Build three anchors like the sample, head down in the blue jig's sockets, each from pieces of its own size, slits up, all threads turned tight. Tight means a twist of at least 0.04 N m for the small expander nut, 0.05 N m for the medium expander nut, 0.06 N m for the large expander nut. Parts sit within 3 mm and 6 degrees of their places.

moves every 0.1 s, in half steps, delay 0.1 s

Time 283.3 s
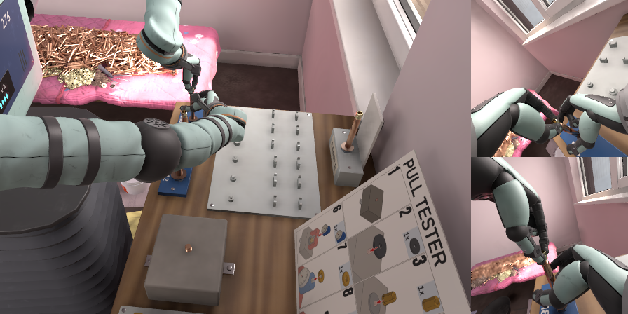C547 R479655438420545540545500589021t512516604i513562605m505536562e474602342 L481642437502600499455500411001t514470604i514452605m506462553e464553473

L499498498502522499500
hold
hold
hold
hold
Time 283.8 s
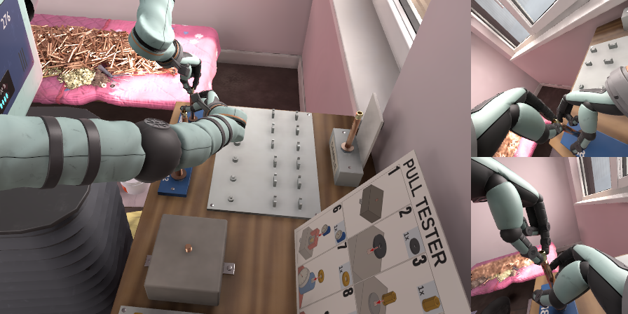C547 R479655438421545540545500589021t512516604i513562605m505536562e474602342 L481642437502600500447501415001t514470604i514452605m506462553e463553474

hold
R497494495
hold
R497496495 Lt499491498
hold
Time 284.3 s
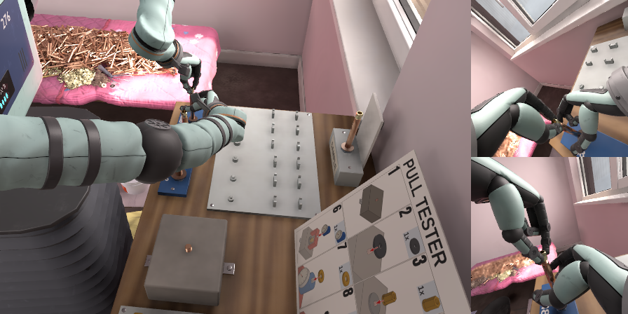C547 R479654437421545540545500589021t512516604i513562605m505536562e475602341 L481642437502600500447501415001t514470604i514452605m506462553e463553474

hold
R498496497t501505500i500496500 L498498497500496500500t500495498i500505498
R499496496t501511500i500490500 L498498497500492500500t501499500i500501500
Rt500512500i500489500 L499498498499488498500t501501500i500499500
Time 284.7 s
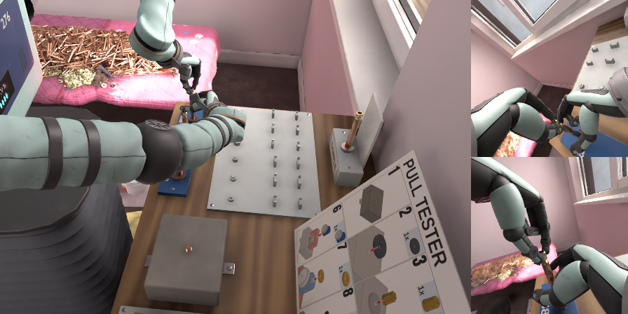C547 R479654437421545540545500589015t513520604i513559605m505536562e475602341 L481642436502600500449501414002t513471604i514451605m506462553e464553473

Rt500510500i501489500 L499498498499480498500t501502500i501498500
Rt500503499i500496499 L499496498500460500500i500498500
Rt500499500i500498500 L499496498502438499500t500502500i500498500
Rt500499500 L498496497502418499500
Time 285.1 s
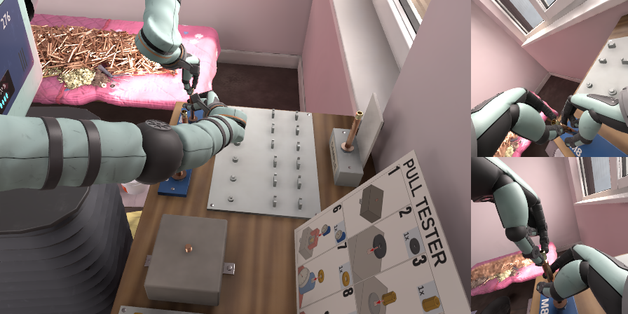C547 R479654437421545540545500589002t513528604i513550605m505536562e475602341 L481642437503600500478501403005t514473604i514449605m506462553e466555471

Rt501504499i501495499m500500499 L498496497500402500500i500499500
Rt500501500i500498500m500500501 L498496497500394500500t500502500i500498500m500501504
Ri500499500m500500501 L496496498500392500500i499498500m500500505e493550515
Rt500503499i500496499m500500499 L496496498499394498500i499498500m500500505
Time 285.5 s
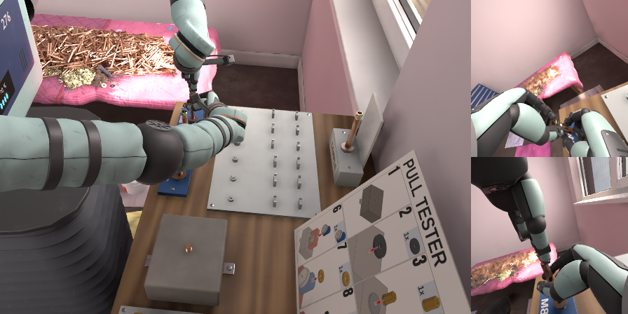C547 R479654437421545540545500589001t513529604i513548605m505536563e475602341 L481641436502600502553501415008t513475605i514447605m506463556e466564472

Rt500500501i500501500m500501500 L499498498499394498500t499501500
Rt500503499i500497499m500500499 L499496498499394498500m500500502
Rt500499501i500503501m500500501 L498496497500394497500m500500502
Rt500501500i500499500 L498498497502394499500
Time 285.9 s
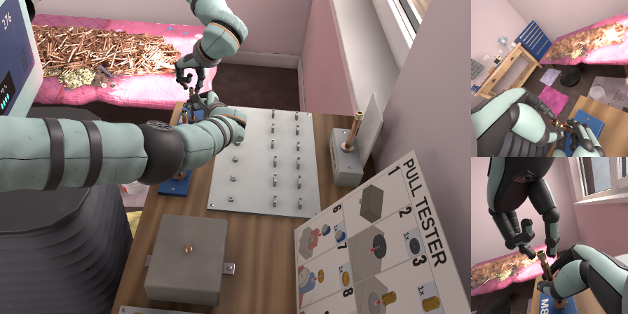C547 R479654437421545540545500589000t513531604i514546605m505537562e475602341 L481641436501600503598499481009t513476605i513446605m506463559e459575480

Rt500505498i501495498m500500498 L499498498499394498500m500500502
Rt500501500i500501500m499500500 L497498500499394498500
Rt500499501m500500501 L497498500499394498500e426548541
Rm500500501 L499498498499394498500m500500501
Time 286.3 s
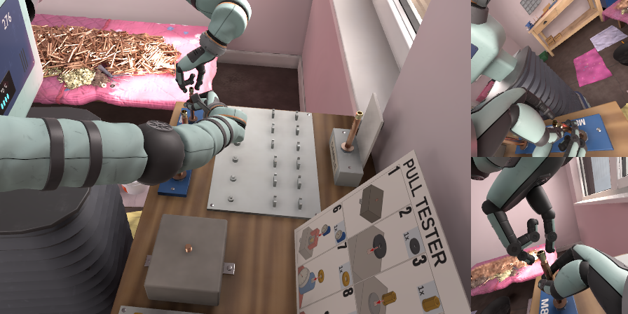C547 R479654437421545540545500589000t513531604i514546605m505537562e475602341 L481641436499600503581499559009t513476605i513446605m506463561e445585489

L499498498500394497500
L498498497499392496500
L498498497498392497500
L498498497498394497500
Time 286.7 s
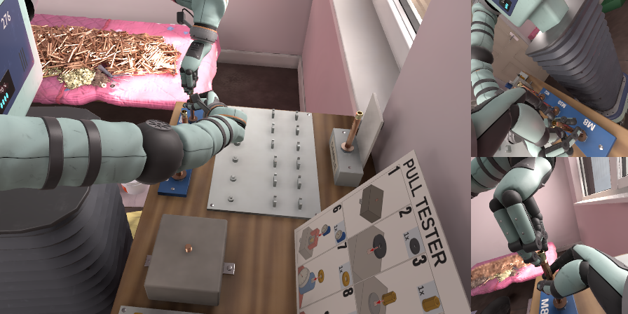C547 R479654437421545540545500589000t513530605i514547605m505537562e475602341 L481641436499600501512499599009t513476605i513446605m506463562e426590496

L499496496499400496500
L499496496499424496500
L499496496498452497500
L499498496499478498500
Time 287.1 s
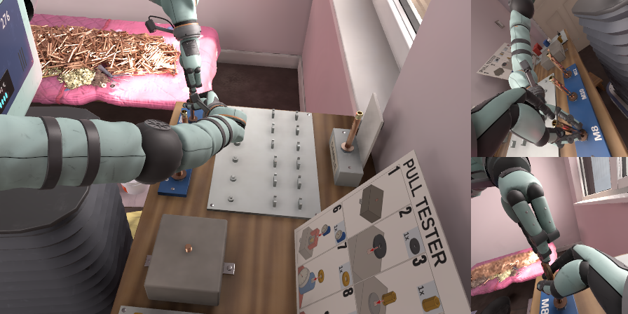C547 R479654437421545540545500589000t513530605i514547605m505537562e475602341 L481641436500600500455500589009t513476605i513446605m506463562e414589499

L498498497
L498498497500500500500
hold
Lt500497500i500501500
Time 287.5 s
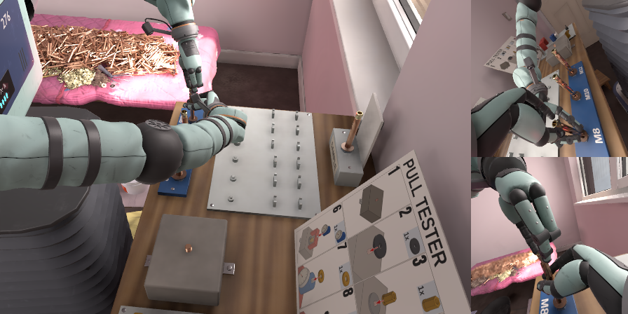C547 R479654437420545540545500589000t513530605i514547605m505537562e475602341 L481641436500600500453500588009t513476605i513446605m506463562e413589499

L496496498500506500500t500495500i500504500
L497496500500512500500t500495500
L499498498500512500500t500495500i500504500
L498498497502512499500t500495500i500504500
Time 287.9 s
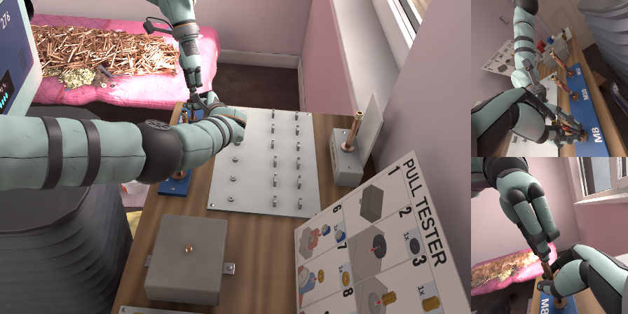C547 R479654437421545540545500589000t513530605i514547605m505537562e475602341 L481641436500600500458500591003t513471605i513449605m506463562e414589499

L498496497502514499500t500499500i500501500
L499496498500520500500t501496498i501504498
L499498498500536500500t501491497i502509497m500500498
L499498498500556500500t501488495i502511496m500500497
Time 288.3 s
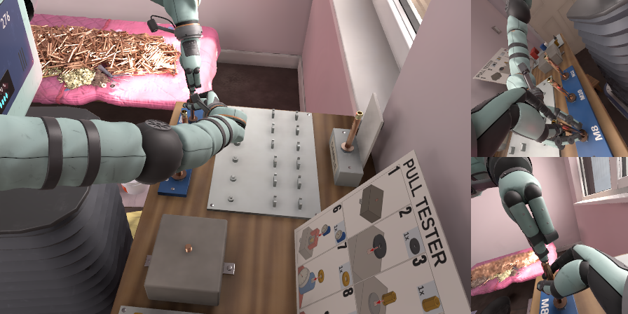C547 R479654437421545540545500589000t513530605i514547605m505537562e475602341 L481641436500600500476500597001t513470604i514450605m506463562e417589498

L498496497500578500500
L498496497500596500500m500500497
L499496498500602500500i501511496
L499496498502604499500m500500497
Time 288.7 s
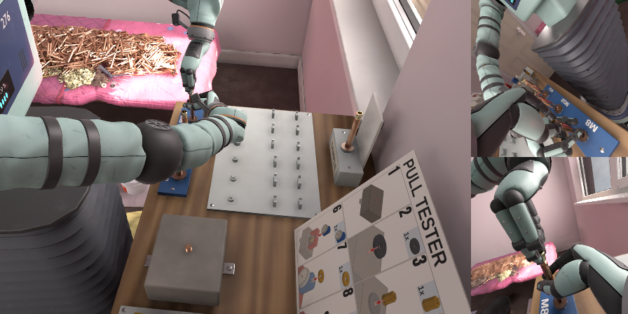C547 R479654437421545540545500589000t513530605i514547605m505537562e475602341 L481641436500600499541501591000t513469604i513451605m506463558e433588494

L496496498502604499500
L496496498503602500500
L499496498502602499500m500500498
L499496498502604499500
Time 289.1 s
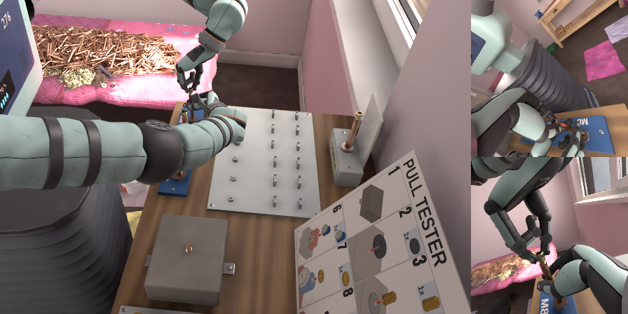C547 R479654437420545540545500589000t513530605i514547605m505537562e475601341 L481641436500600499593500535000t513469604i513451605m506463556e449582486

L497496500502604499500
L497496500502604499500t500489497i502511496m500500498
L499496498502604499500
L499496498502602499500
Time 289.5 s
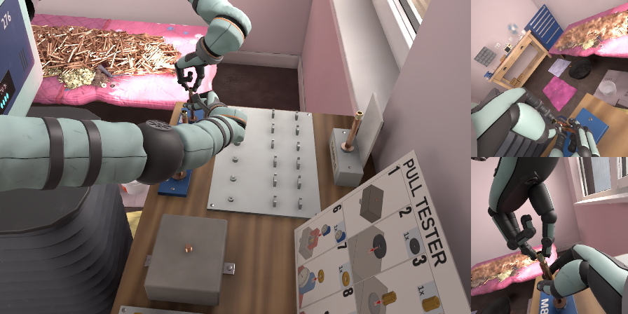C547 R479654437420545540545500589000t513530605i514547605m505537562e475601341 L481641436500600499591499458000t513469604i513451605m506463553e461572478

L499496498502602499500
L499496498500602500500
L499496498501602502500e515464480
L498496497500602500500
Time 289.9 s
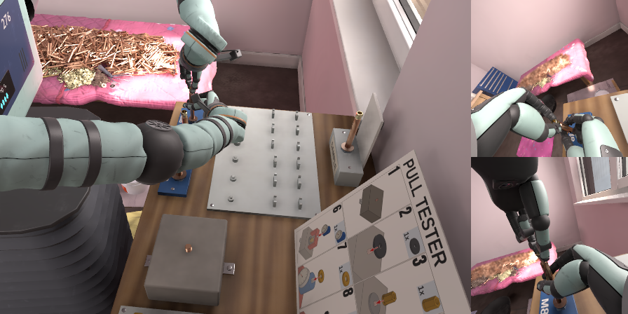C547 R479654437420545540545500589000t513530605i514547605m505537562e475602341 L481641437500600500535500406000t513469604i513451605m506463553e466562472

L498496497500602500500
L499496498502598499500
L498496497500574500500
L498496497500544500500
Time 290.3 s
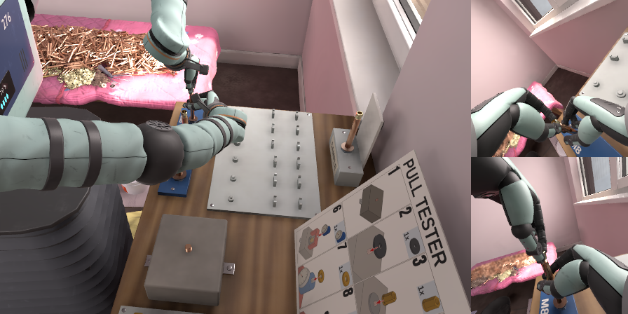C547 R479654437421545540545500589000t513530605i514547605m505537562e475602341 L481641436500600500466500406000t513469604i513451605m506463553e465555472

L499498498500520500500
L499498498500506500500
hold
hold
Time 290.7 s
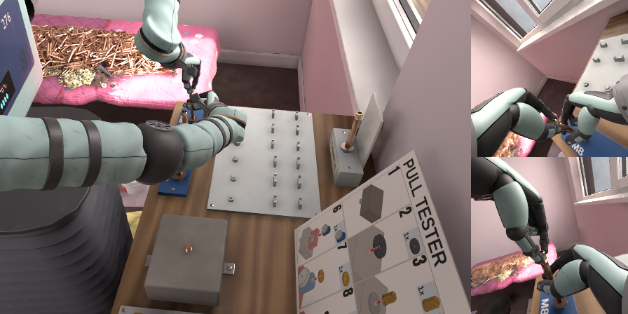C547 R479654437421545540545500589000t513530605i514547605m505537562e475602341 L481641436500600500457500410000t513469604i513451605m506463553e464554473

L499496498500496500500t500492497i501508497
L499496498500492500500t500497499i500503499
L498496497500486500500t500501500i500499500
L496496498500478500500t500501500i500499500
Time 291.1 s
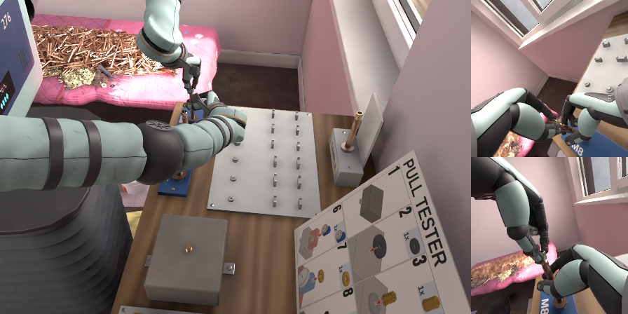C547 R479654437421545540545500589000t513530605i514547605m505537562e475602341 L481641436500600500463500407002t512470604i513450605m506463553e465555472

L497496500500460500500t500502500i500498500
L499498498500440500500t500502500i500498500
L499498498500422500500t501503500i500497500
L499498498502408499500t501504500i500498500m500500501e504540502
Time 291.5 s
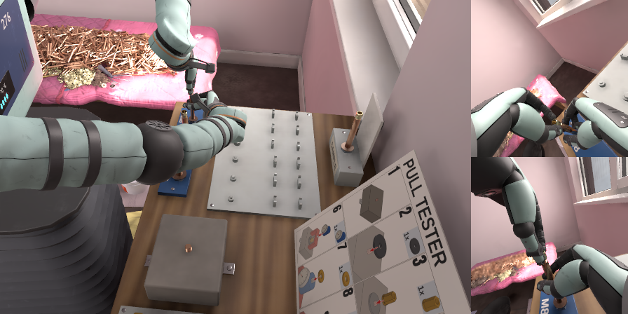C547 R479654437421545540545500589000t513530605i514547605m505537562e475602341 L481641436500600499506500400005t512473605i513447605m506463553e466559471

L496496498502404499500i500499500m500501503
L496496498500404500500t500502500m500500505
L499498498500402500500m500500505
L497498500500404500500i500499500
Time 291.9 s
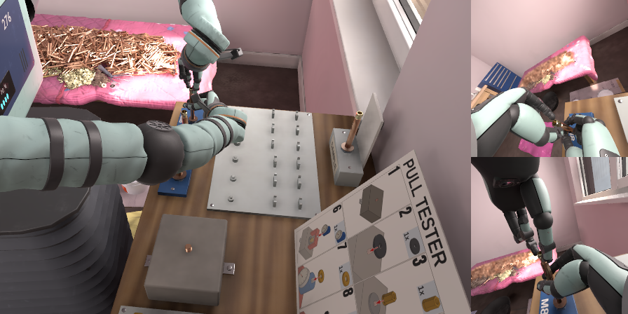C547 R479654437421545540545500589000t513530605i514547605m505537562e475602341 L481641436500600500572500431009t513476604i513446605m506463558e464568475

L496498498500404500500
L498498497500402500500m499500502
L499496498500402500500e455552537
L499496498499404498500m500500502
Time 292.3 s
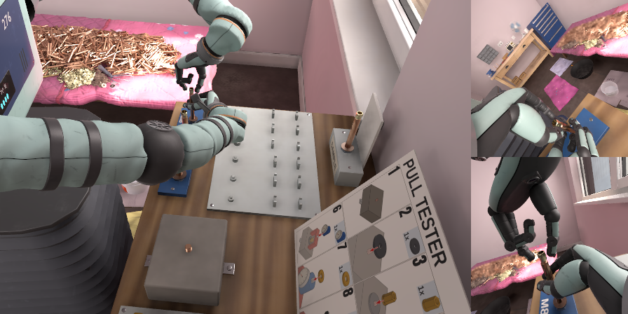C547 R479654437421545540545500589000t513530605i514547605m505537562e475602341 L481641436500600500600500498009t513476604i513445605m505463560e456578482

L496498498500404500500m500500502
L496498498500404500500
L498498497500404500500
L499498498502402499500m500500501
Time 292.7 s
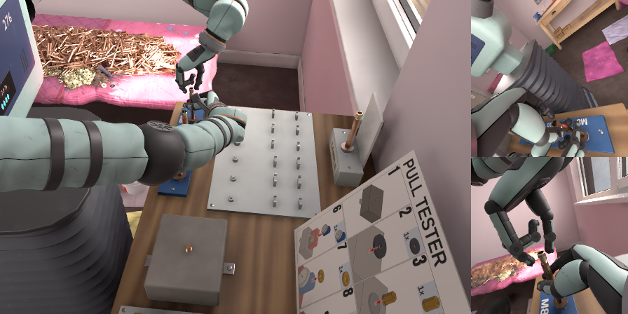C547 R479654437421545540545500589000t513530605i514547605m505537562e476602341 L481641436500600500575500566009t513476605i513445605m505463562e442586490

L499498498502402499500
L498496497500402500500
L498496497499402498500e419520521
L500498497499402498500
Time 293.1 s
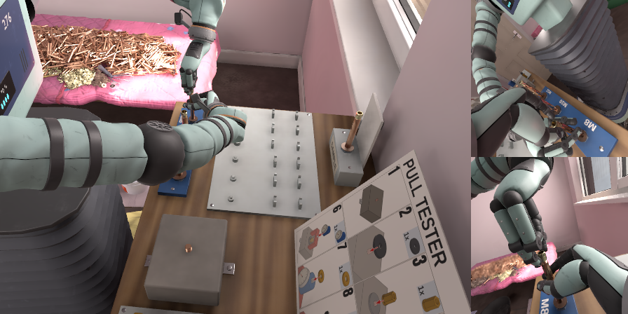C547 R479654437421545540545500589000t513530605i514547605m505537562e475602341 L481641436500600500510500600009t513476605i513445605m505463562e425590497

L498498497500404500500
L498498497500406500500
L499496496499428498500
L499496496499454498500
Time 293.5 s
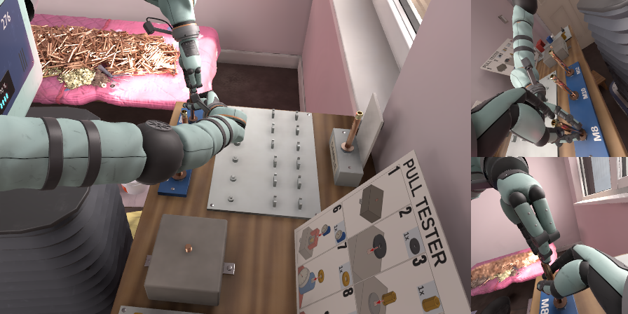C547 R479654437421545540545500589000t513530605i514547605m505537562e475602341 L481641436500600500447500585009t513476605i513445605m505463562e412591499

L498498497500478500500
L498498497500492500500
L499496498
hold
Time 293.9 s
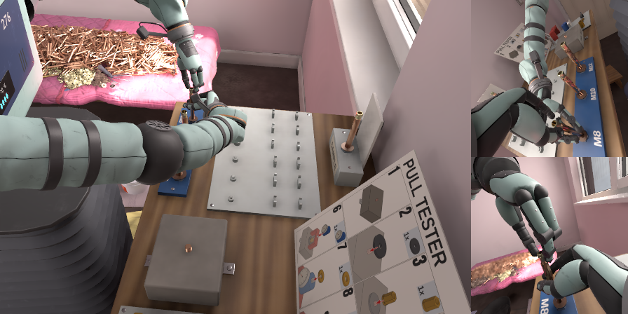C547 R479654437420545540545500589000t513530605i514547605m505537562e475602341 L481641436500600500438500578009t513476605i513445605m505463562e410591499

Lt500497500i500501500
Lt500495500i500504500
L499498498
Lt500495500i500504500
Lt500495500i500504500
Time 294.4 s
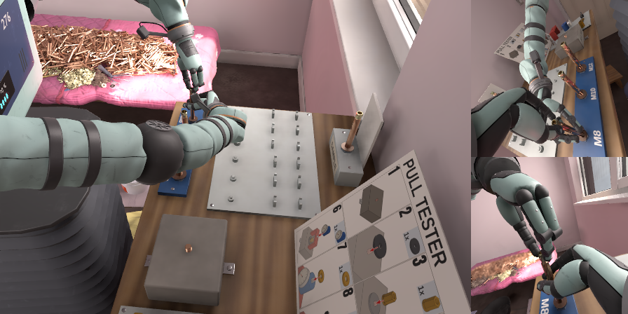C547 R479654437421545540545500589000t513530605i514547605m505537562e475602341 L481641436500600500438500578003t513471605i513449605m505463562e410591499

Li500504500
Lt500497499i500503499
Lt500493497i501507497m500500498
Lt501488495i502511495m500500497
hold
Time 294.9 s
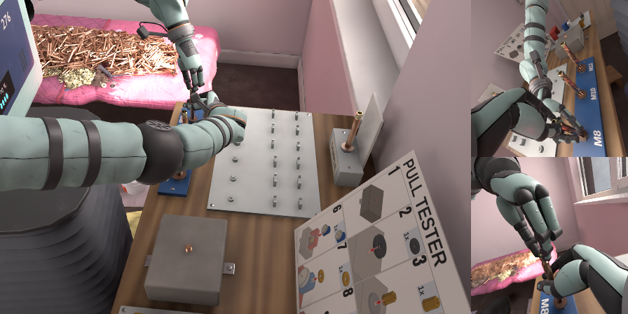C547 R479654437421545540545500589000t513530605i514547605m505537562e475602341 L481641436500600500438500578000t513470604i513450605m505463562e410591499

L498496497500502500500m500500497
L498496497500504500500
L499496498500508500500m500500497
L499496498502514499500
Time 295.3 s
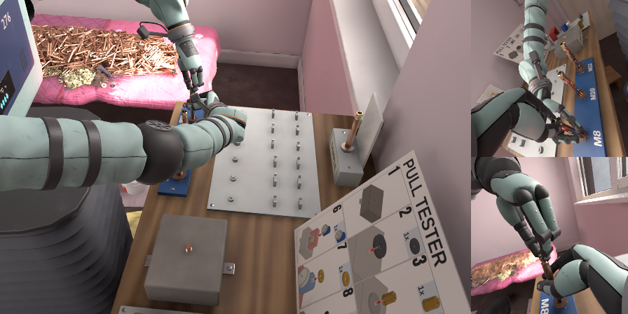C547 R479654437421545540545500589000t513530605i514547605m505537562e475602341 L481641436500600500440500580000t513469604i513450605m505463558e411591499

L498496497500520500500
L498496497500536500500m500500497
L499496498500556500500
L499496498500578500500
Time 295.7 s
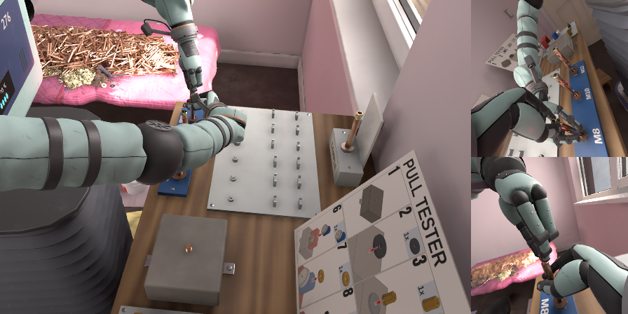C547 R479654437421545540545500589000t513530605i514547605m505537562e475602341 L481641436500600500459500591000t513469604i513450605m505463555e415590499

L496498498500592500500m500499498
L498496497500598500500
L498496497500598500500
L498496497502598499500
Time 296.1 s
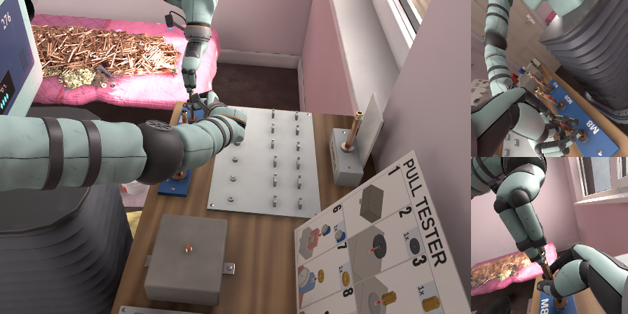C547 R479654437421545540545500589000t513530605i514547605m505537562e475602341 L481642436500600500527500596000t513469604i513450605m506462553e431589495

L497496500502600499500
L497496500502600499500
L498496497502600499500
L498496497503600500500
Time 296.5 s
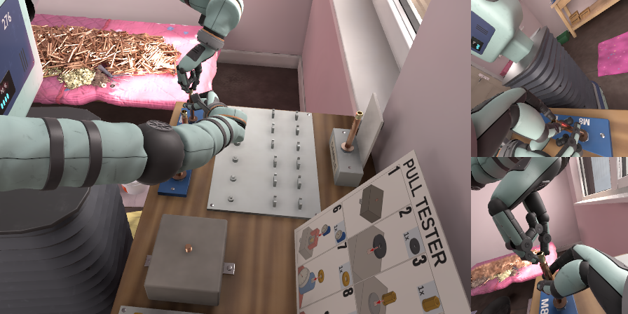C547 R479654437420545540545500589000t513530605i514547605m505537562e475602341 L481642436500600499585500552000t513469604i513450605m506462553e448583488

L497496500503598500500
L497496500502598499500
L499496498502600499500
L499496498500598500500
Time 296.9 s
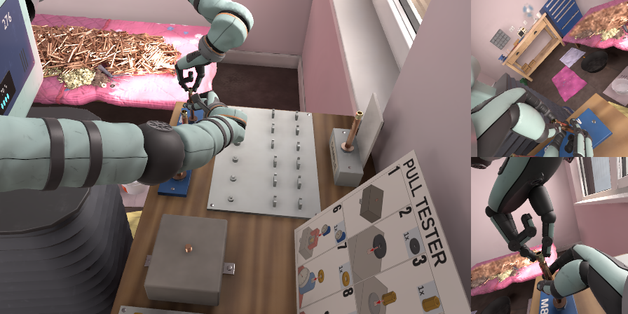C547 R479654437420545540545500589000t513530605i514547605m505537562e475602341 L481642436500600500598500480000t513469604i513450605m506462553e460574479

L499496498500598500500
L499496498502598499500
L499498498500598500500
L499498498500598500500
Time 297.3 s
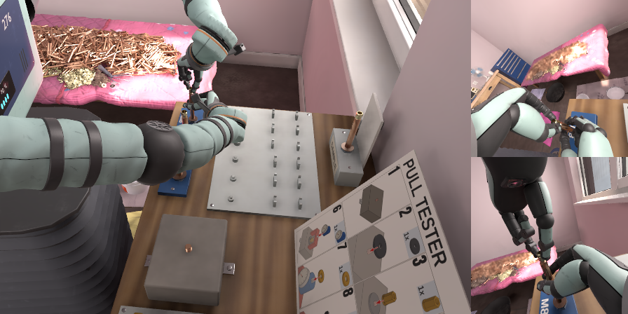C547 R479654437420545540545500589000t513530605i514547605m505537562e475602341 L481642436500600500557500418000t513469604i513450605m506462553e466564473

L499496498500598500500e503470493
L498496497500596500500
L498496497500592500500
L498496497500572500500
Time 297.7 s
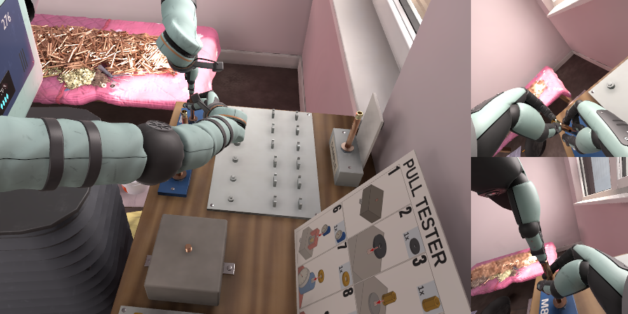C547 R479654437421545540545500589000t513530605i514547605m505537562e475602341 L481642436499600500486500401000t513469604i513450605m506462553e465557472

L498496497500544500500
L499496498500520500500
L499496498500506500500
hold
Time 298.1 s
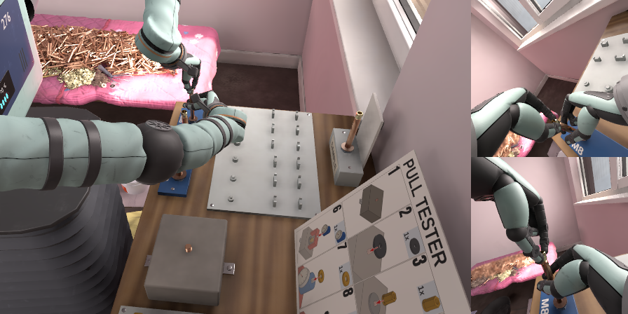C547 R479654437421545540545500589000t513530605i514547605m505537562e475602341 L481642436499600500457500409000t513469604i513450605m506462553e464555473

hold
L499496498499496498500t500495498i501506498
L499496498499490498500t500499500i500501500
L499496498502486499500t500501500i500499500
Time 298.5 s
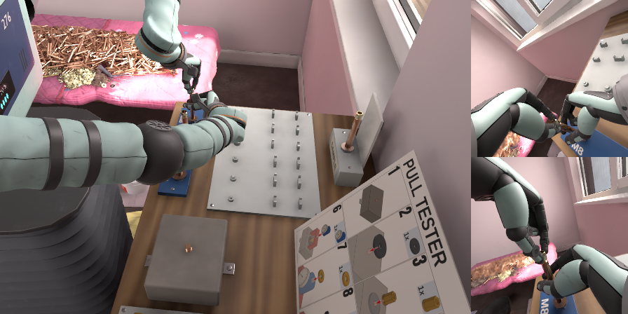C547 R479654437421545540545500589000t513530605i514547605m505537562e475602341 L481642436500600500459499409001t513470604i513450605m506462553e464555473

L498496497502480499500t500501500i500498500
L498496497500460500500t500502500i500498500
L499498498500440500500i500498500
L497498500500422500500
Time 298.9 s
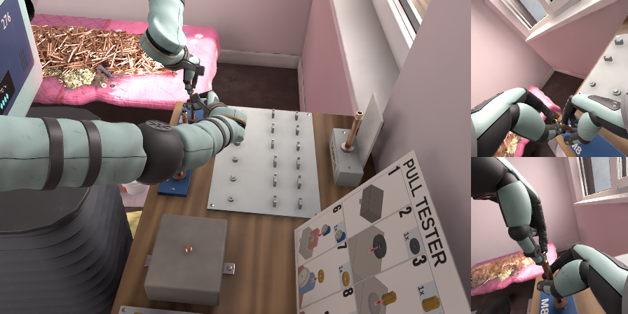C547 R479654437421545540545500589000t513530605i514547605m505537562e475602341 L481642436500600500482500402004t513472604i513448605m506462553e466558472

L497496500500408500500t500503500m500500502
L499496498500404500500m500502503
L498498497500402500500t500503500m500501503
L496498498500402500500i499499500m500502504
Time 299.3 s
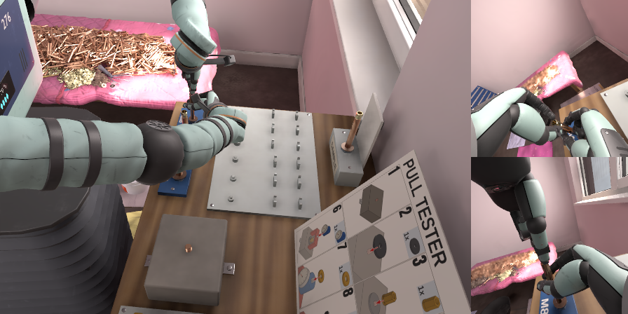C547 R479654437421545540545500589000t513530605i514547605m505537562e475602341 L481641436500600500550500413007t512474604i513447605m506463555e465565473

L497498500500404500500m500500506e477548526
L497498500500404500500
L497498500500404500500
L499496498500404500500m500500502
